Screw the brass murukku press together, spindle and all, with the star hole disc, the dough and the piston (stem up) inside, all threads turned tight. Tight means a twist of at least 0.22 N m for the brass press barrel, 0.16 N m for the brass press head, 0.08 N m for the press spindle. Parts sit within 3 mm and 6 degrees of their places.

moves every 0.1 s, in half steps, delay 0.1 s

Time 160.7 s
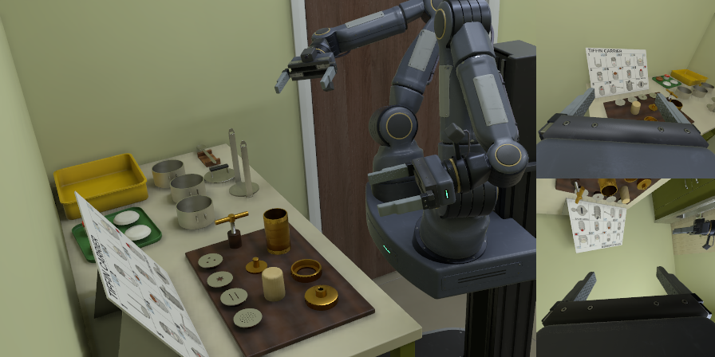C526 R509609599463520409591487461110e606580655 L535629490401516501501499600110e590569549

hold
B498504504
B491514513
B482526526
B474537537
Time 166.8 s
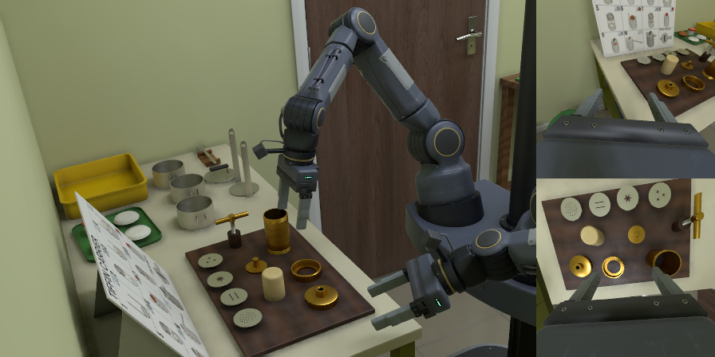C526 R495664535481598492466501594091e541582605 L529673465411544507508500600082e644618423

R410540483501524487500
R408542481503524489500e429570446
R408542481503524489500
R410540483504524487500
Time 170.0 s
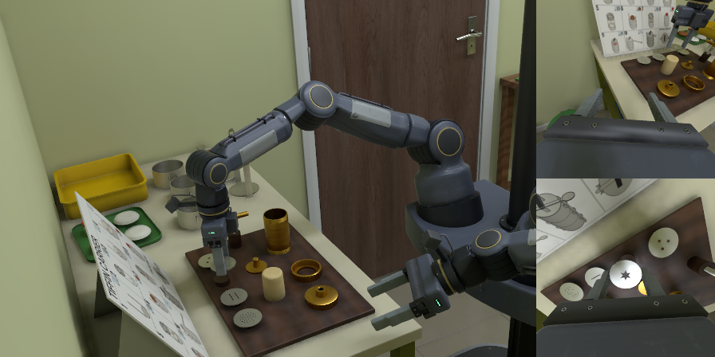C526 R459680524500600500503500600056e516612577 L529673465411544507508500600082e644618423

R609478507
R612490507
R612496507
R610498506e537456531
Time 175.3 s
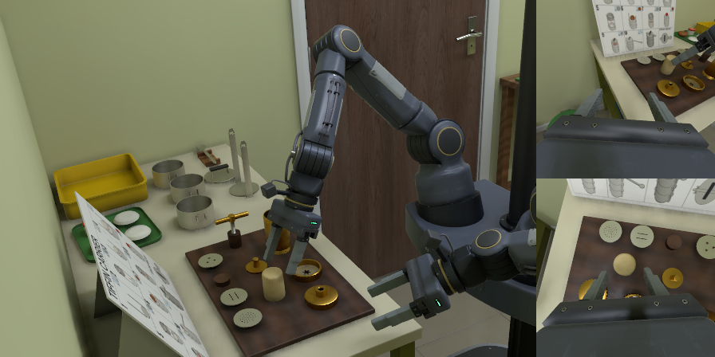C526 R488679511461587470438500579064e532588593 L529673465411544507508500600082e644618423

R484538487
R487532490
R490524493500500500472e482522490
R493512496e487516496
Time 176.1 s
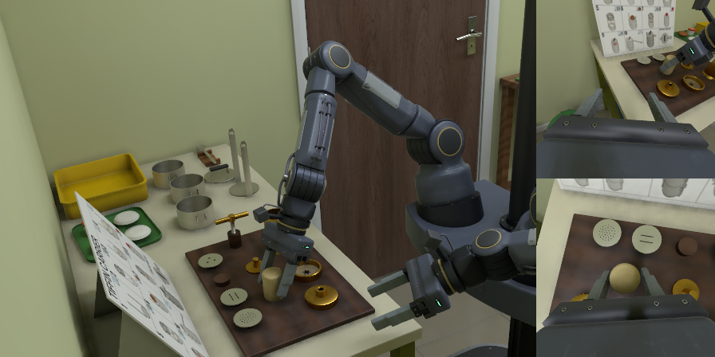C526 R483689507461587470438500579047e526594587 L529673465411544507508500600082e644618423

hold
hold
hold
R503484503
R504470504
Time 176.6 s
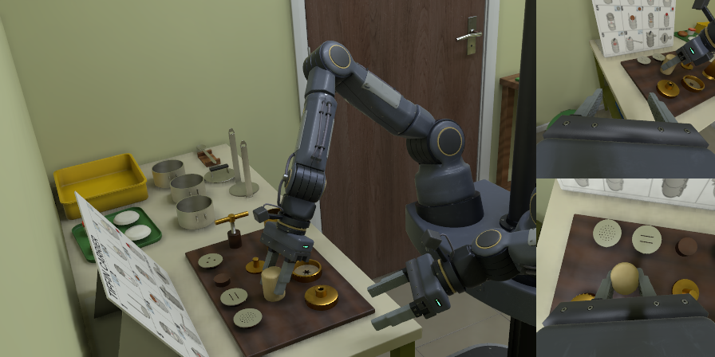C526 R483689507461587470438500579037e526594587 L529673465411544507508500600082e644618423

R513460513
R525460526
R541470541
R554488554
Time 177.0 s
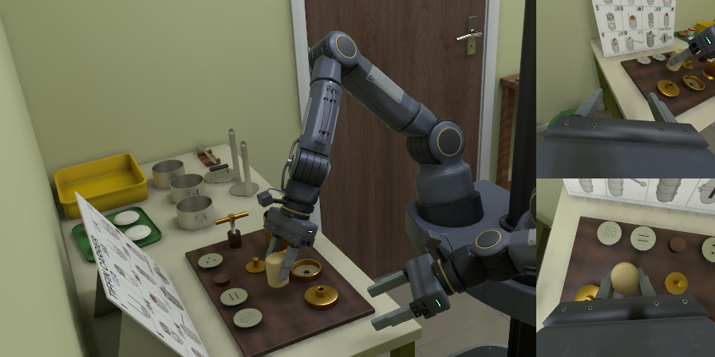C526 R487681511461587470438500579037e530590592 L529673465411544507508500600082e644618423

R559498560500502500500
R555500555
R539500540
R527502527
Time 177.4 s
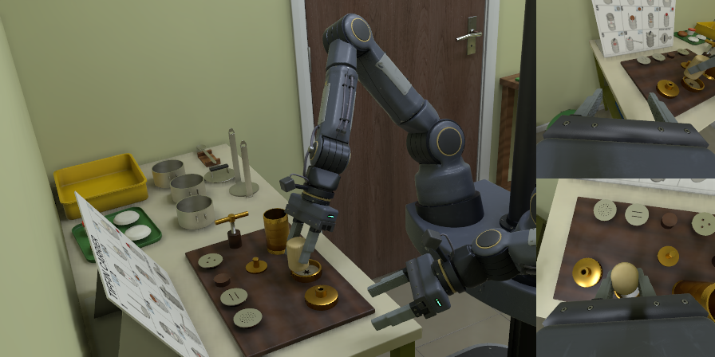C526 R498680522461587470439500579037e539583599 L529673465411544507508500600082e644618423

R514502514
R507498507
hold
hold
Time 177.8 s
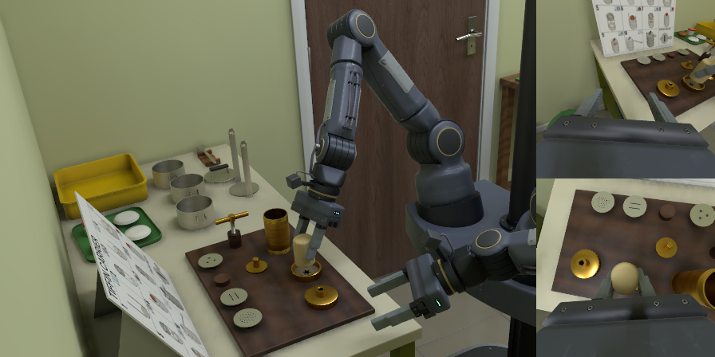C526 R501681525461587470439500579037e542581601 L529673465411544507508500600082e644618423

hold
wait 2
R501514501
R501530501e480512489
R501530501e479512487
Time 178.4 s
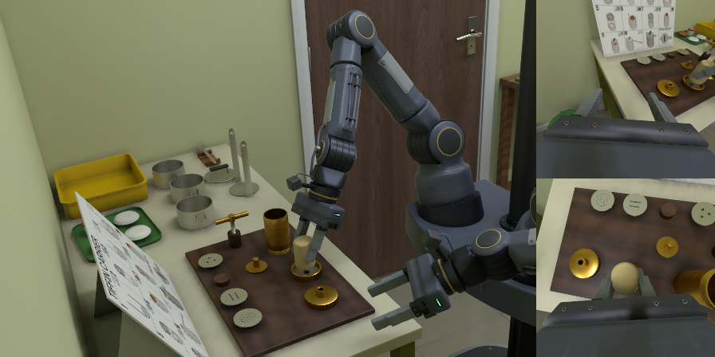C526 R501682525461587470439500579037e542581600 L529673465411544507508500600082e644618423

R501524501e484508490
R501512501
hold
hold
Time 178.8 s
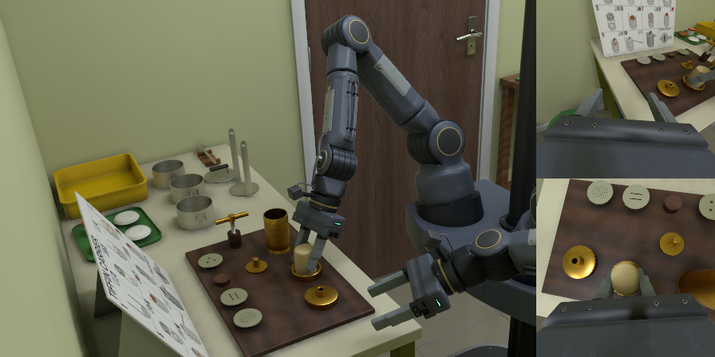C526 R501687525461587470439500579037e538583598 L529673465411544507508500600082e644618423

R503500503500500500520
R501496501
R501480501
R501460501
R500434503
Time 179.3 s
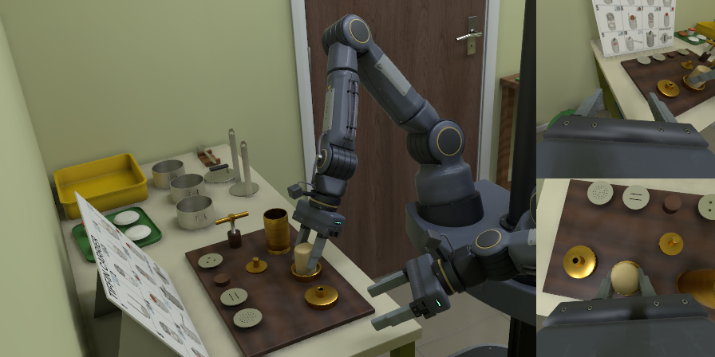C526 R501686525461587470439500579043e539582599 L529673465411544507508500600082e644618423

R499414504500498500500 L501498504
R497410508507490501500 L499500518
R496424516514480503518 L496502535
R490446524523468503500 L491506557500498503500
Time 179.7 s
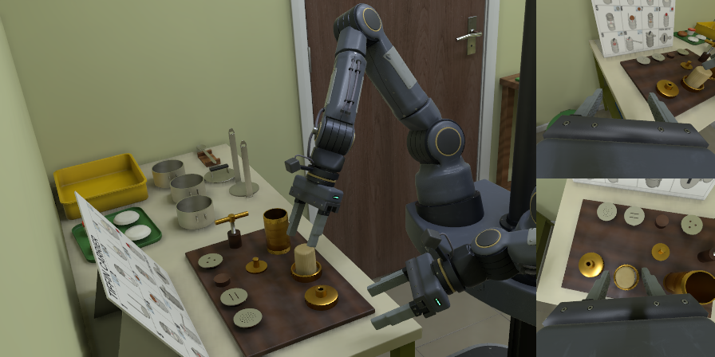C526 R501669526461587471437498577057e547578606 L529673467411544507508500600082e643619423

R487472532528458503500 L490510578
R484490535533448502500 L486512593500498503500
R484502538531444500500 L486510596499496501500
R484506538530442499500e475520514 L486512599
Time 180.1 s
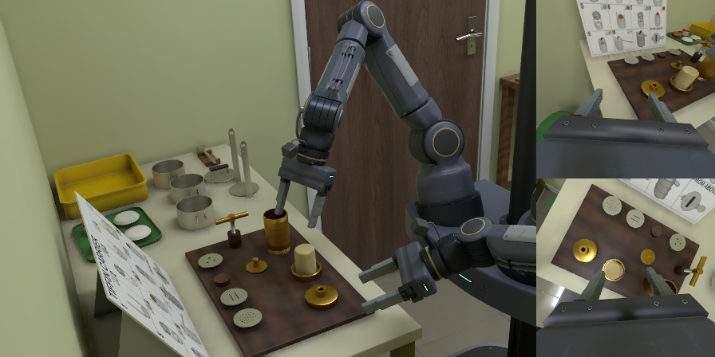C526 R498662531467592478417484554075e548578610 L527675482410542506507500600082e625628419

R486506540530442499500e472520514 L484512600500498503500
R484506538528442497500e475520511 L484512598500498503500
R484504538525440494500 L487512598500496503500
R486504540523440492500 L487510598
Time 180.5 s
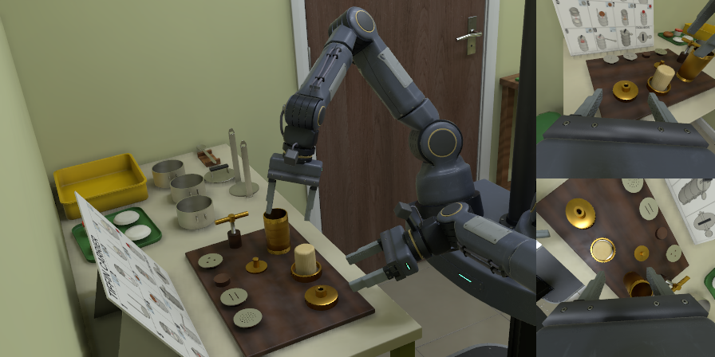C526 R494663539477596486403478510075e543582613 L523678503409541505505500600082e592638425

R487504538523438492500 L484510595500498503500
R486504537520436492500 L483516579500498503500
R487504535516438490500 L481518555
R487502535513442487500 L482520530
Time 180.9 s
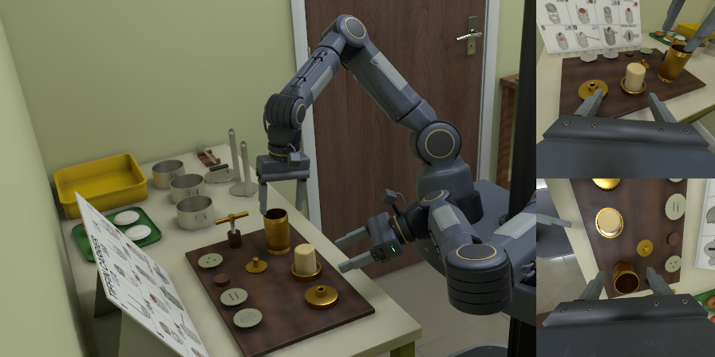C526 R491664547488599494408487463075e539587615 L519681522408540503503500600082e567645444

R489502531510446487500 L482520510
R491502523507458490500 L487514501
R496500516506472494500e483518506 L496506501
R499498510503484497500
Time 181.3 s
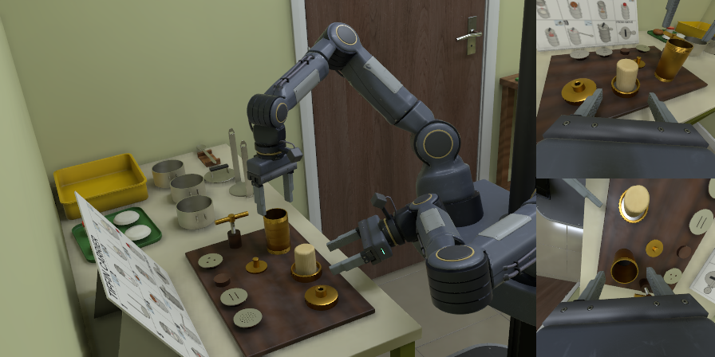C526 R488665554498600498426497433075e534591617 L516685526408539502503500600082e563648448

R500500506501494499500
hold
R501498499
hold
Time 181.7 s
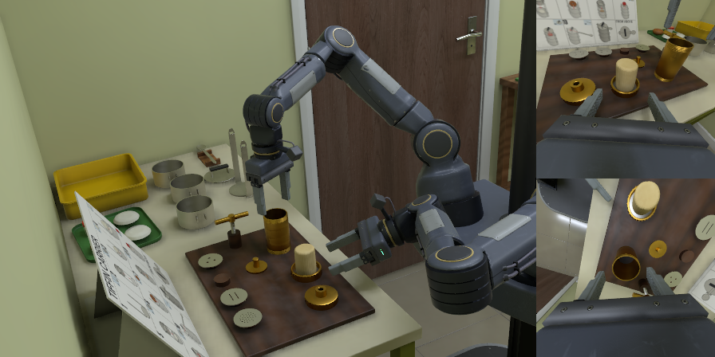C526 R487665556500600500433500425075e533593618 L515685526408539503503500600082e563648448

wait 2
R503498500500498500500
hold
L503498497
hold
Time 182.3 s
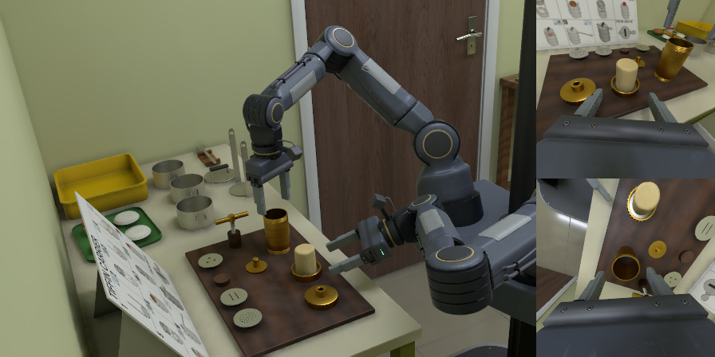C526 R487665555500600500434500425075e533593618 L515685526408539503503500600082e563648448

hold
hold
R501510499 L484508501
R503524497 L467516501
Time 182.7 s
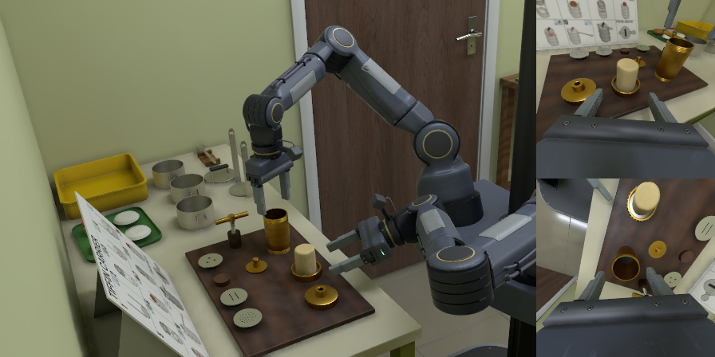C526 R487665555500600500434500425075e533593618 L515685526408539503503500600082e563648448

R501536499 L453520501
R503538500 L450516501
R503532500 L453512501
R503524500500500500472 L462508501499500501474
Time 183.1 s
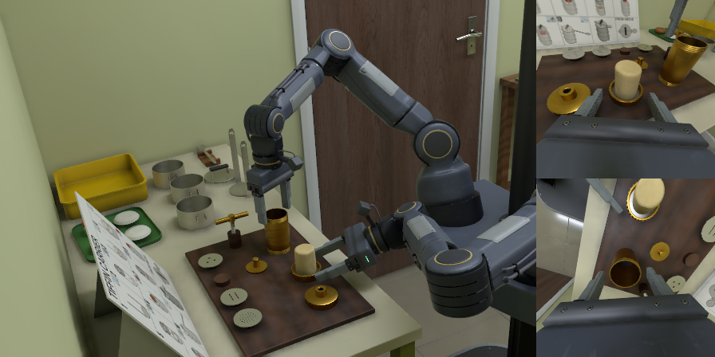C526 R487672555500600500434500425075e531595618 L506689526408540502503500600082e563650448

R503516500 L479504501
L493500501
R503500500
hold
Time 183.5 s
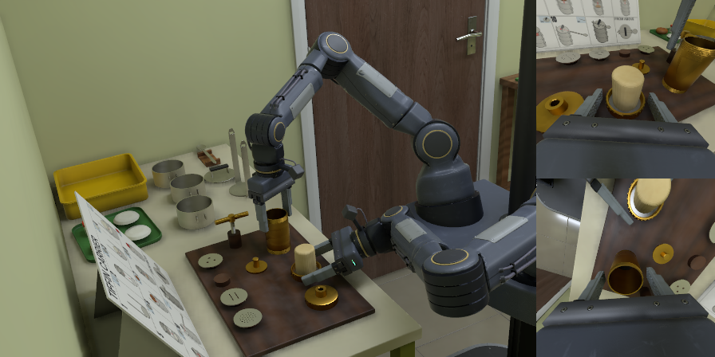C526 R487676555501600500434500425075e530596618 L500691526408539502503501600082e562650449

hold
hold
hold
hold
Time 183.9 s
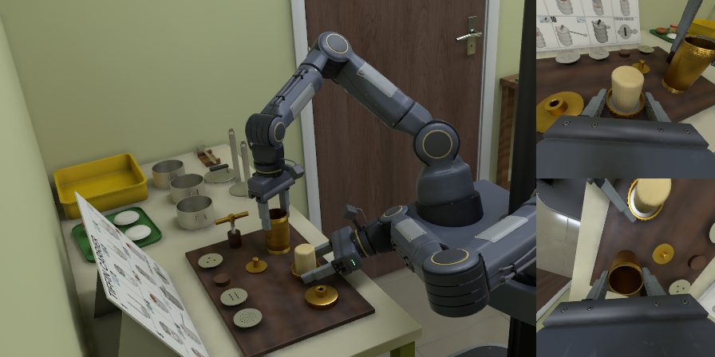C526 R487676555500600500434500425057e530596618 L500691526408539502503500600067e562650449

hold
hold
R501498499
R503498497
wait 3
R501480499 L501502499
R503458497499498501500 L501504499
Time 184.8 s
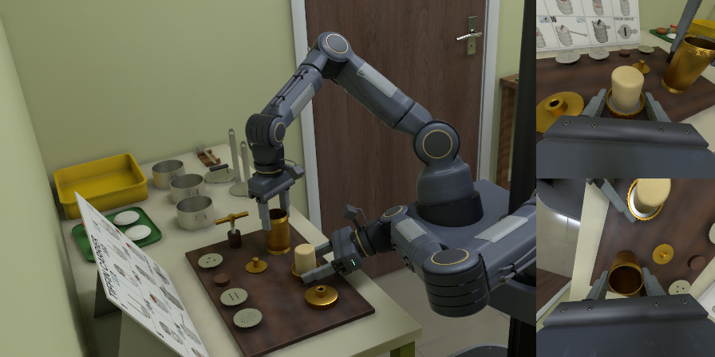C526 R487676555500600500434500425057e530596617 L500691526408539502503500600067e562650449

R507434490499490501500
R511420483501478501500
R517430469501462501500
R523448458500450500500e489504483
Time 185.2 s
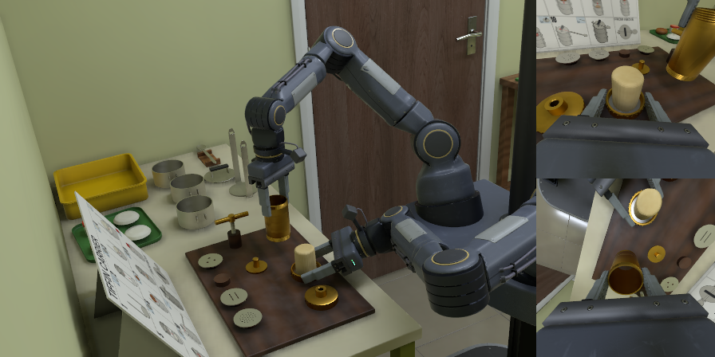C526 R489664553500600500440500420057e533592617 L500691526408539502503500600067e562650449

R527468451500442500500
R528480446500436500500
R530484445500436500500
R528484446500436500500
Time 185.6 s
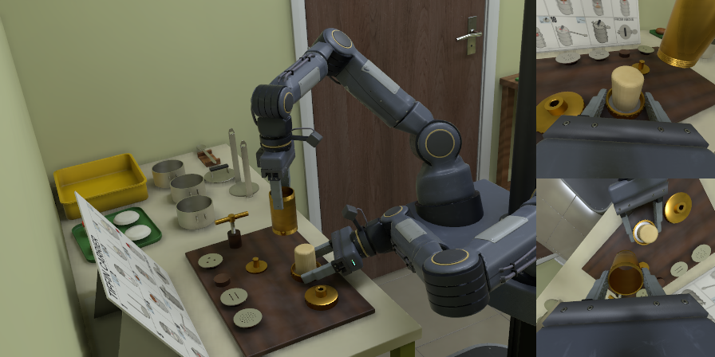C526 R494657543500600500478500402057e530593612 L500691526408539502503500600067e562650449

R530486448500436500500
R530486448500438500500
R524488456500446500500
R521492462499454499500e480518474
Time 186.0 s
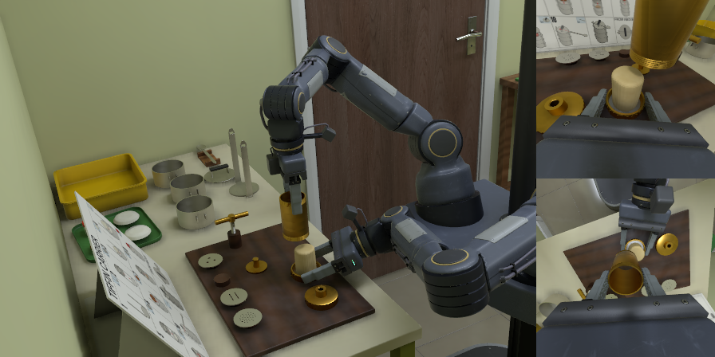C526 R499654533500600500519500402057e526596605 L500691526408539502503500600067e562650449

R516506476499472499500
R509516489499486501500
R504514496499494501500
R503506500500498500500
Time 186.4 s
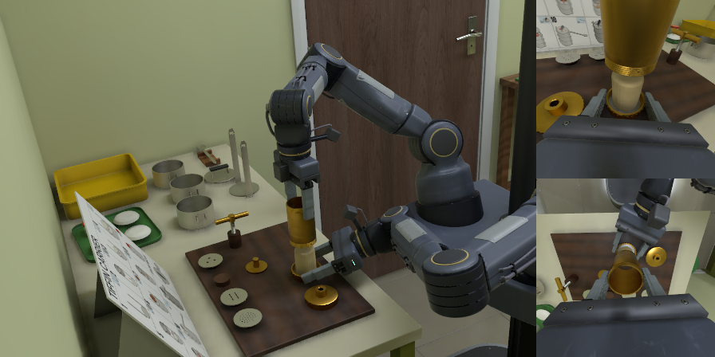C526 R502655526500600500546500411057e523598602 L500691526408539502503500600067e562650449

hold
hold
hold
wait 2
R501514499
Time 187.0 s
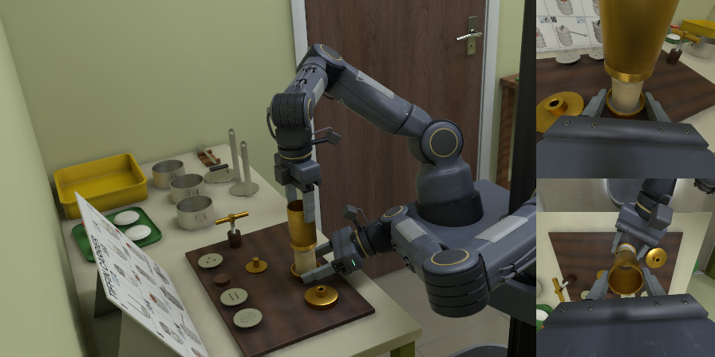C526 R502656526500600500547500412057e523599602 L500691526408539502503500600067e562650449

R501532499
R501550501
R501558501
R503550500
